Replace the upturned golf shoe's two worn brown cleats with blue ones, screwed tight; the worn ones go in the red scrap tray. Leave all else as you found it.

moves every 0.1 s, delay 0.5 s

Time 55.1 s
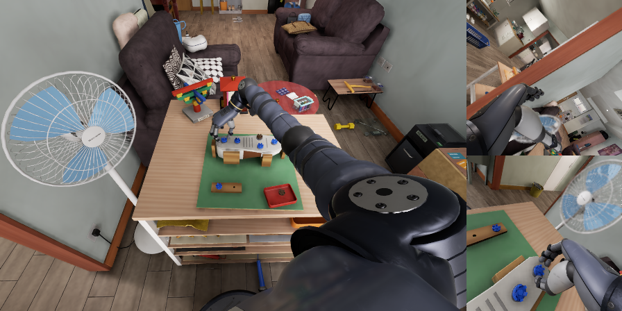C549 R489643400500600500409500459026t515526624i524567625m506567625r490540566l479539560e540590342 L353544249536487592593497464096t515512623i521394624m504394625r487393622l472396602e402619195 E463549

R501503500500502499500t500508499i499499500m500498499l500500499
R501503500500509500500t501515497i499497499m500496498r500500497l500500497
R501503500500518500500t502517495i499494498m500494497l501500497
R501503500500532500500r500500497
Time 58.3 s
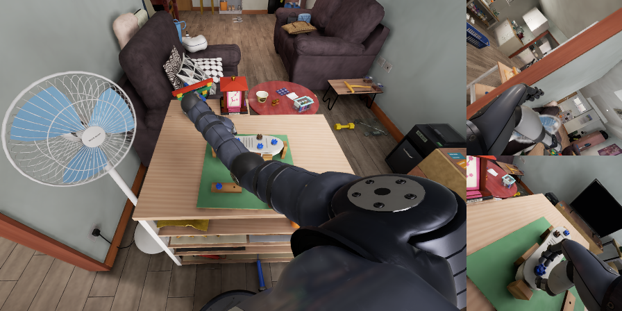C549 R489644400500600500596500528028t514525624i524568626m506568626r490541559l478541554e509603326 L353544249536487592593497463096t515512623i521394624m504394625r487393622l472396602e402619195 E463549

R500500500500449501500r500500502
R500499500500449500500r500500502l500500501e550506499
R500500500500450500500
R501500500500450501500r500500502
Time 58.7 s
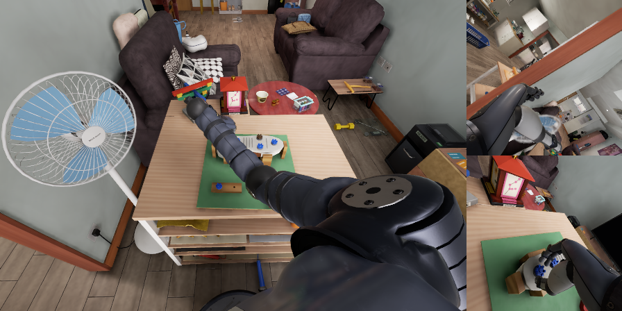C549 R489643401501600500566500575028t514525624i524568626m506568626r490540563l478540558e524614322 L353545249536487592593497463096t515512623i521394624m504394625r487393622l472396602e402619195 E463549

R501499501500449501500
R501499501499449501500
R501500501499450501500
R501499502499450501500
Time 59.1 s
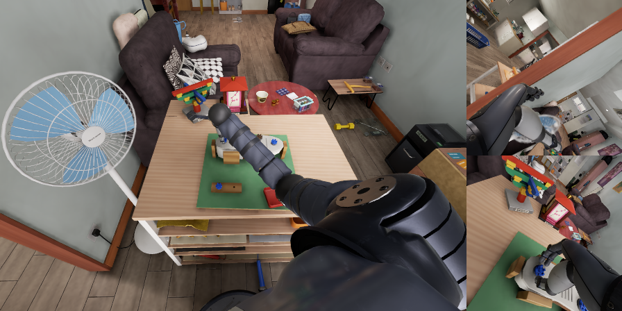C549 R489643400501600500495500600028t514525624i524568626m506568626r490540565l478539559e544617321 L353544249536487592593497463096t515512623i521394624m504394625r487393622l472396602e402619195 E463549

R501499502499450501500
R500499502499450501500
R500499502500450501500
R500499501500450501500
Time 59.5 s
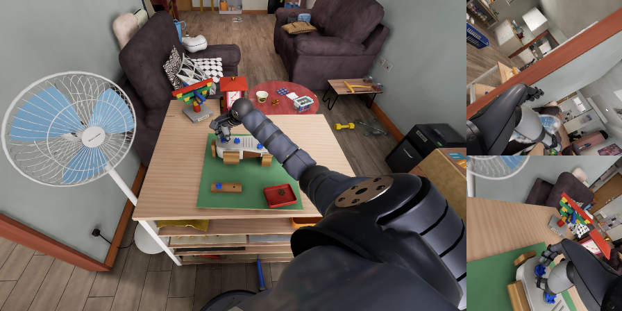C549 R489643400501600500427501568028t514525624i524568626m506568626r490540566l478539560e557610326 L353544249536487592593497463096t515512623i521394624m504394625r487393622l472396602e402619195 E463549

R499500500500460501500
R499502500500473501500t501502500i500497500m500497500
R501503500500485500500t501505500i500494500m500494500
hold
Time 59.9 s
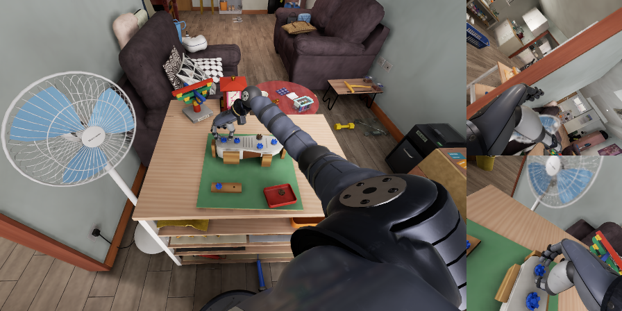C549 R489643401501600500400501500028t514525624i524568626m506568626r490540566l478539560e551600336 L353544249536487592593497464096t515512623i521394624m504394625r487393622l472396602e402619195 E463549

R501502500t500499500i499494500m500494500
Rt500501499i499498499m500498499
R500502500t501509498i499495498m500496498r500500498l501500499
R501503500t502517496i499493498m500494497r500500497l501500497
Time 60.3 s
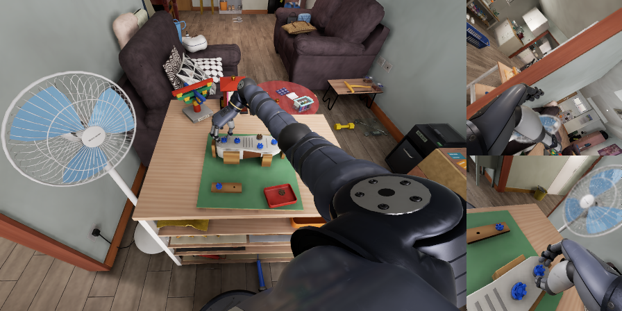C549 R489643401500600500410500457024t515527624i524566626m506565626r490540566l478539560e538589343 L353544249536487592593497464096t515512623i521394624m504394625r487393622l472396602e402619195 E463549

R501502500500507500500t502520494i499491497m500492496
R500503500500515500500r500500497l501500497
R500503500500529500500m499492497r500500497
R500502500500542500500t503518495l500500498
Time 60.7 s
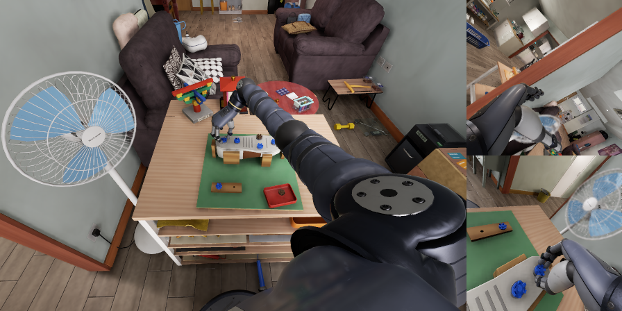C549 R489644401500600500410500456020t515527624i524563625m506562625r490540566l479539559e538589343 L353544249536487592593497464096t515512623i521394624m504394625r487393622l472396602e402619196 E463549

R501502500500550500500r499500497l500500498
R500503499500552500500e524533470
R500503499500553500500r500501497l500501498e509532470
R499503500500553500500
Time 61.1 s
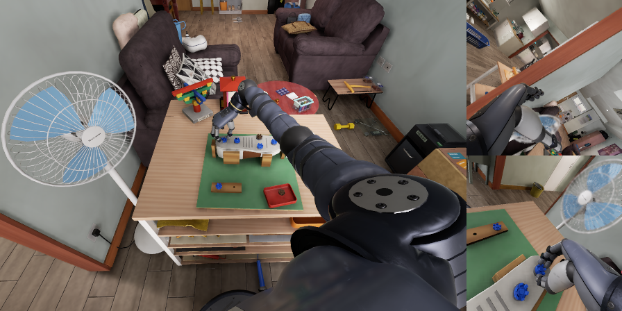C549 R489644401500600500402500478017t514529624i524562625m506561625r491540562l479539556e545596339 L353544249536487592593497463096t515512623i521394624m504394625r487393622l472396602e402619195 E463549

R499503500500553500500
R499502500501555500500r499501498l500501498e477522481
R499503500501556500500
R499503500500556500500
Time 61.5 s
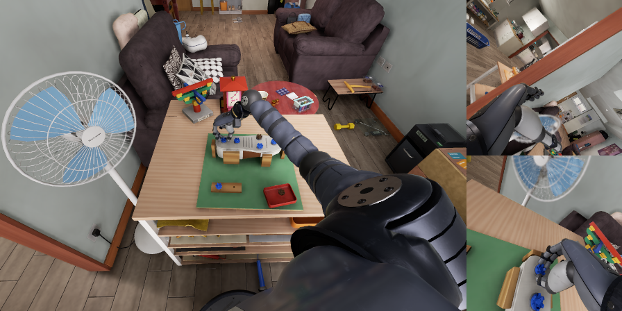C549 R489644401501600500414501551017t514529624i524562625m505561625r490540559l479540553e556609328 L353544249536487592593497463096t515512623i521394624m504394625r487393622l472396602e401619196 E463549

R499502500500556500500r500502499
R499503500500556499500
R499503500500553499500e451488506
R499502500500547499500
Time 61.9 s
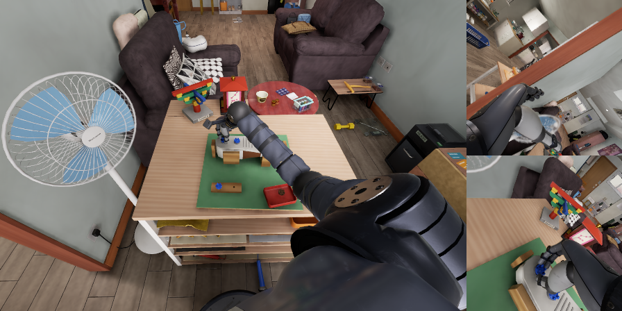C549 R489644401500600500477500597017t514529624i524562625m505561625r490542557l478541551e547617320 L353544249536487592593497464096t515512623i521394624m504394625r487393622l472396602e401619196 E463549

R500502500500540499500e466480511
R500502500500533499500t506518495
R500502499500524499500
R500502499500512500500
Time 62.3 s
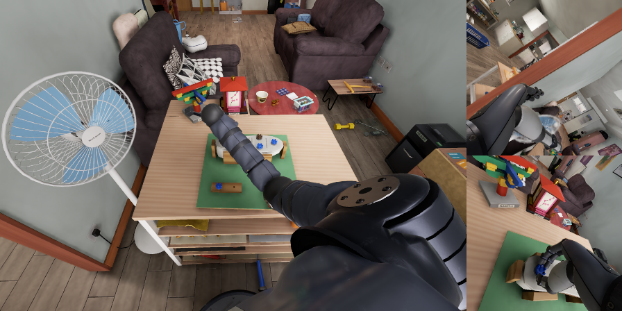C549 R489644401499600500555501583017t513530624i524562625m505562625r490543556l478541551e526616320 L353544249536487592593497464096t515512623i521394624m504394625r487393622l472396602e402619196 E463549

Rt509517495i498492498m500490496
hold
hold
R500500500500500500500
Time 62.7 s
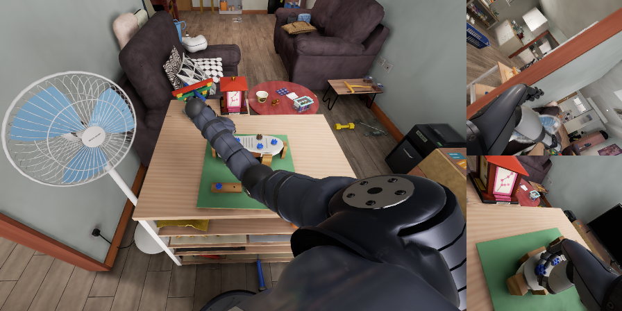C549 R489644401500600500588500548017t511530624i524561625m506563625r490543556l478541551e514608324 L353544249536487592593497464096t515512623i521394624m504394625r487393622l472396602e402619195 E463549

hold
hold
Rt510518495i498491497
R500500500500500500500
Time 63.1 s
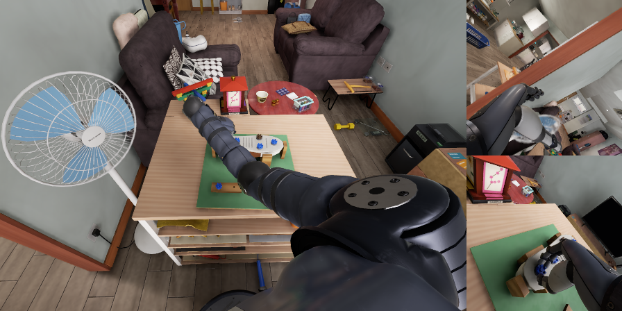C549 R489644401500600500589500546017t512530624i524562625m506563625r490543556l478541551e513608324 L353544249536487592593497464096t515512623i521394624m504394625r487393622l472396602e402619195 E463549

hold
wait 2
R500501500500508500500t510521493i497489497m499489496
R501503499500514500500t510523492i497488496m499488495
R501503499500516500500
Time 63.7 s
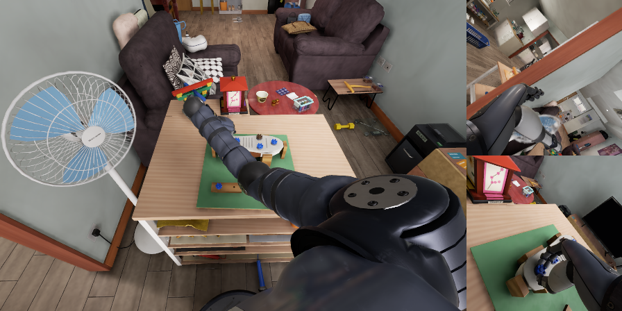C549 R489644401500600500589500546017t513530624i524562625m506563625r490543556l478541551e513608324 L353544249536487592593497463096t515512623i521394624m504394625r487393622l472396602e402619195 E463549

R501502498500516500500
R501502497500516500500t513523491
R501502497499515500500
R500502497499510500500
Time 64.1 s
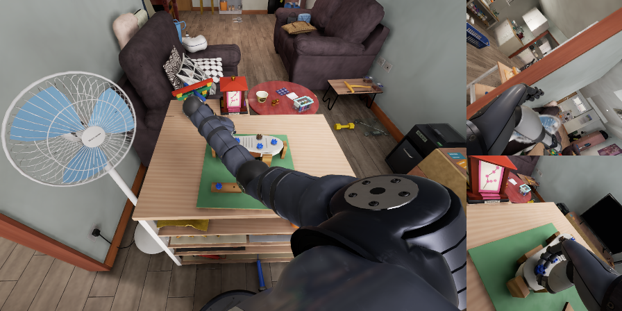C549 R489644401500600500593500537016t512530624i524561625m506562625r490543556l478541551e511606325 L353544249536487592593497464096t515512623i521394624m504394625r487393622l472396602e402619195 E463549

Rt517524491i498490496m500487494
hold
hold
hold
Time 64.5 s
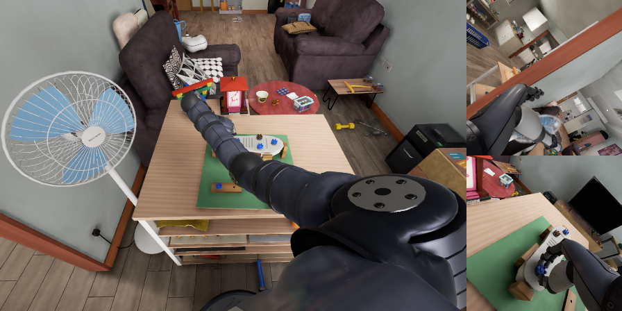C549 R489644400500600501599500517016t509531623i524560625m506563625r490543556l478541551e507600327 L353544249536487592593497464096t515512623i521394624m504394625r487393622l472396602e402619195 E463549

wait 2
Rt510512497i498495498m499492497
R501501499t500499500i500499500m500499500
Rt500498500i500502500m500501500
R501500498t501498500i500503500m500503500
Rt502497500i500505500m500504500
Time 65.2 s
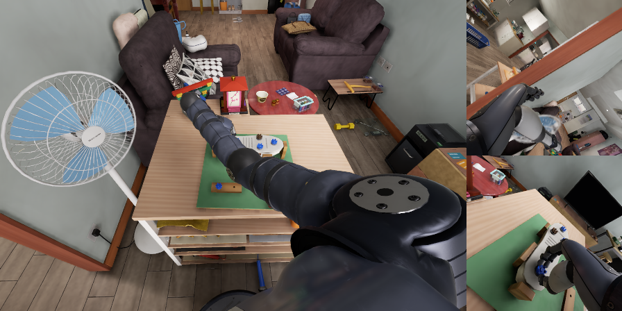C549 R489644400500600501599500514016t509531623i525560625m507563625r490543556l478541551e506599328 L353544249536487592593497463096t515512623i521394624m504394625r487393622l472396602e402619195 E463549

R501498499t502497500i500505500m500504500
R501492499i500504500
R502485500t501497500i500506500m500503499r500499502l500499501
R509479501t503497501i499504501m500502500r500498504l500499503
R519477503t504498501i499503501r500497505e505505499
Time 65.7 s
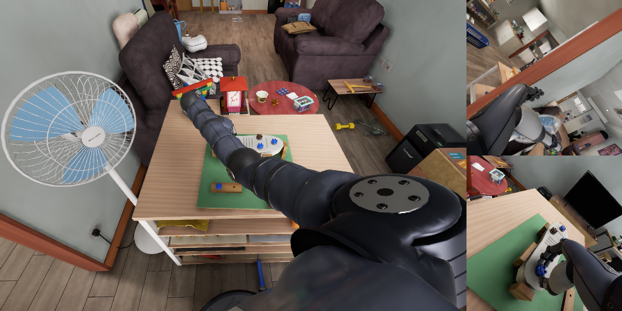C549 R489644400500600500599500513022t509528623i525562625m507567626r490543556l478541551e506599328 L353544249536487592593497463096t515512623i521394624m504394625r487393622l472396602e402619195 E463549

R533486506t504499501r500499506l501499506e510510498
R544496507500501500500r500500504l500500504e520513499
R550501508t502500500r500501503l500500503
R549501508500501500500r500500502l500500502
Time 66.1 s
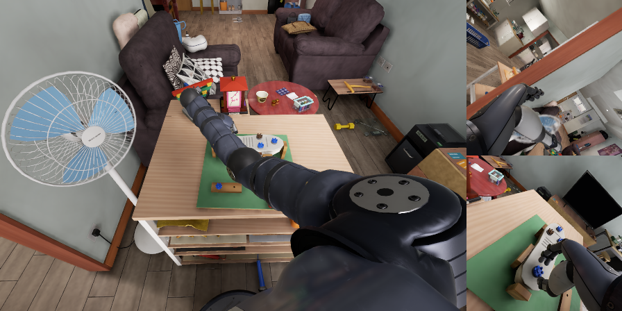C549 R491638400500600500599500513030t510524623i525569625m507570625r490542558l478541552e507599328 L353544249536487592593497464096t515512623i521394624m504394625r487393622l472396602e402619195 E463549

R544501507r500500502e519509500
R537501506500501500500e509507498
R527501504500501499500r500499501e502504497
R517500502l501499501
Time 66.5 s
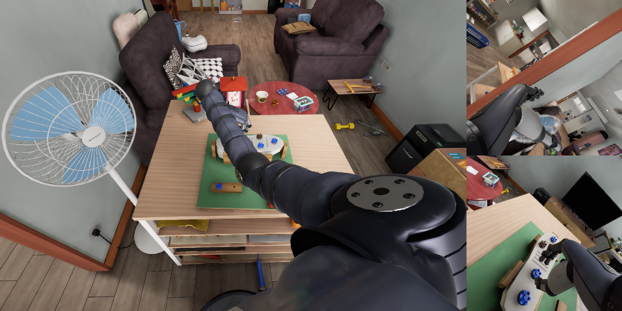C549 R508635403500600500599500512032t514523624i524570626m507571626r490541564l478540557e515605328 L353545249536487592593497463096t515512623i521394624m504394625r487393622l472396602e402619195 E463549

R508500501
hold
hold
hold
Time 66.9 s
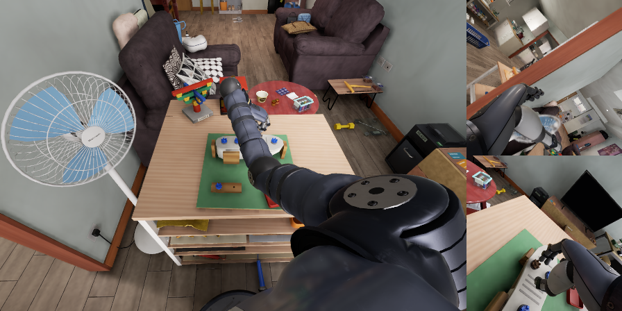C549 R524635406500600500599500511032t515523624i524570626m507571626r490541566l478540559e520607328 L353544249536487592593497463096t515512623i521394624m504394625r487393622l472396602e402619195 E463549

hold
hold
hold
hold
hold
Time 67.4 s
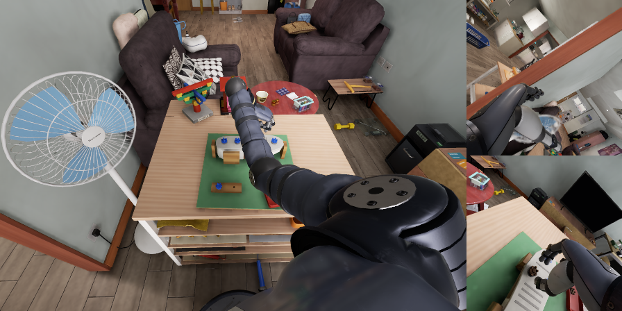C549 R526635406500600500599500511032t515523624i524570626m507571626r490540566l479539560e521608327 L353544249536487592593497464096t515512623i521394624m504394625r487393622l472396602e402619195 E463549

R501506500500503500500
R502511501500506500500
R502515501500506500500
R502516501500506500500
R502515501
R501513500
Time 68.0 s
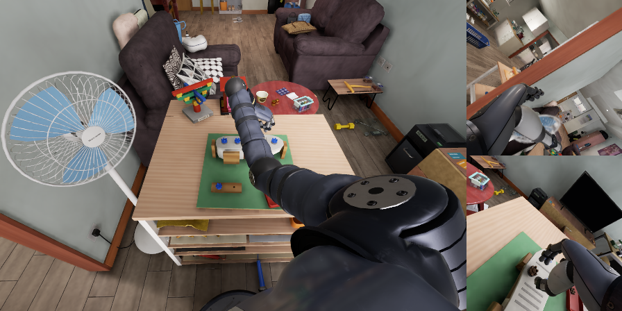C549 R527636406500600500600500509032t515523624i524570626m507571626r490540566l479539560e521607328 L353544249536487592593497463096t515512623i521394624m504394625r487393622l472396602e402619195 E463549

R500508500
hold
R500500500
Rt500503501i500495500m499495500
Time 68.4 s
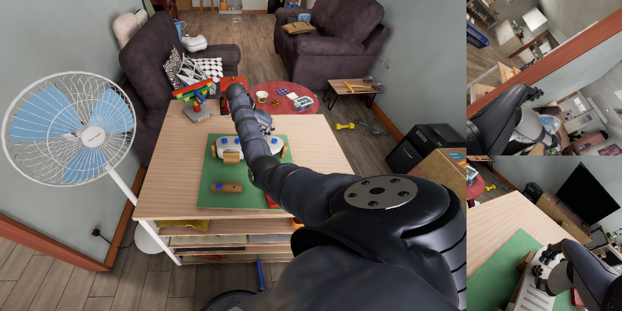C549 R527643406500600500600500501032t515523624i524570626m507571626r490540566l479539560e520606328 L353544249536487592593497464096t515512623i521394624m504394625r487393622l472396602e402619195 E463549

Rt500511501i500488500m499487500
Rt500512500i500494500
Rt500507499i500493499m500494499
Rt501507497i499495498
R500500500t502516495i498491497m500494496r500501498l500501498
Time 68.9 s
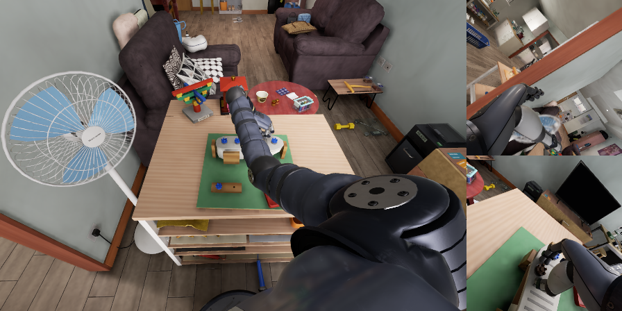C549 R527645406500600500600500501032t515523624i524570626m507571626r490540566l479539560e521607328 L353544249536487592593497464096t515512623i521394624m504394625r487393622l472396602e402619195 E463549

Rt503525492i497487496m500489495r500500497l501500497
Rt503526491i497487496m499489495r500500497l501500497
R500499500500499500500i498486495r500500497l501500497
R500499500500493500500r500500497
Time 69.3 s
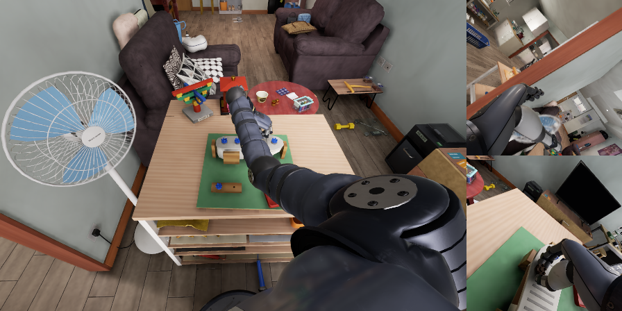C549 R527645406500600500600500501019t515529625i525563626m506562626r490540566l479539560e520607328 L353544249536487592593497464096t515512623i521394624m504394625r487393622l472396602e402619195 E463549

R500499501500486500500m500489495r500500497l500500498
R500499501500483500500r500500497l500500498
R500499502501483501500
R500499502501482501500i497486495r500501497l500501498
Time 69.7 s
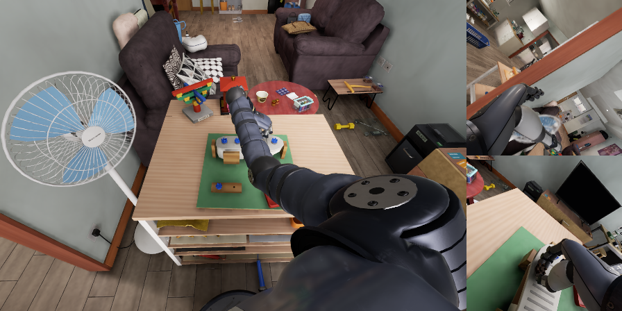C549 R527645406500600500600500502016t514531625i524562626m505561625r490540563l479539556e521607328 L353544249536487592593497463096t515512623i521394624m504394625r487393622l472396602e402619195 E463549

R500499503500482500500t499525490
R500499503500482500500
R499499503501482500500t496525490m501492496r499501499l500501499
R499499503501481500500
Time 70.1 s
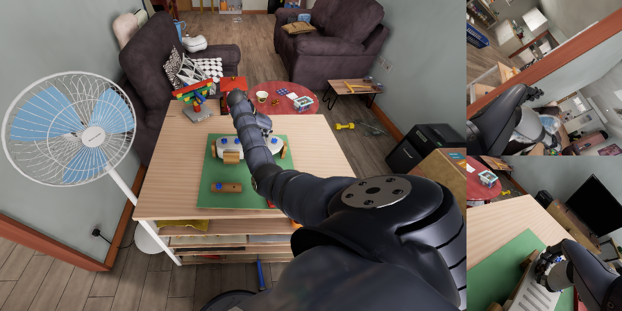C549 R527645407500600500597500524015t517530625i525562626m505560625r490540559l479539554e524612324 L353544249536487592593497463096t515512623i521394624m504394625r487393622l472396602e402619196 E463549

R500499503500481500500t492525491m501494497r500501499l500501499
R500499502500481501500
R500499502501483501500t489525490r500502499
R500499502501489501500
